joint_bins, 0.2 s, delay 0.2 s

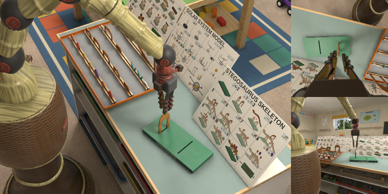R joints -5 23 27 87 0 41 133, 635 54 177, 2 0 -100, -80 60 -2, 18. Torso joints 246. Camera 743 -1068 1466, -11 67 -74, 99 16 -1

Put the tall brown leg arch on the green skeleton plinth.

116 127 128 129 129 129 111 47 128
